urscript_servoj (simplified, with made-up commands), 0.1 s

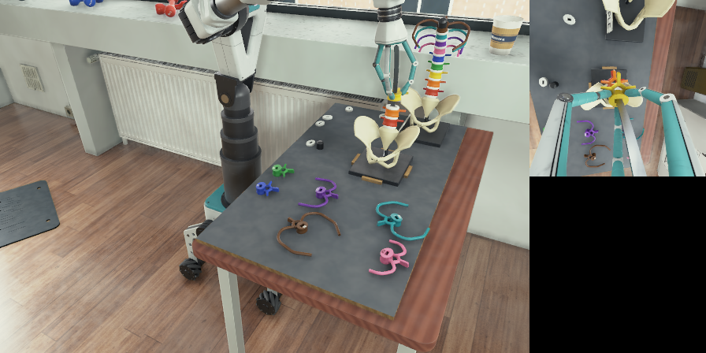R joints 123 27 -114 95 -74 72 -89, 563 -24 975, 17 3 -98, 87 -48 14, 29, tips 0 -20 199, 19 11 199, -17 11 199. Torso joints 286. Base. Camera 817 -1170 1451, -43 71 -55, 87 50 -4
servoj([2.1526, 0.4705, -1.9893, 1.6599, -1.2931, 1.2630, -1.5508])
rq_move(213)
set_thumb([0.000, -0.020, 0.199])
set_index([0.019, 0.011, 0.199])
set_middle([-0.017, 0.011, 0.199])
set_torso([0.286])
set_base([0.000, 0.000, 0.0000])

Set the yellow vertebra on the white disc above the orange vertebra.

servoj([2.1434, 0.4262, -2.0119, 1.6510, -1.3181, 1.2725, -1.5246])
rq_move(234)
set_thumb([0.000, -0.014, 0.198])
set_index([0.009, 0.004, 0.196])
set_middle([-0.007, 0.005, 0.196])
set_base([0.000, 0.000, 0.0001])
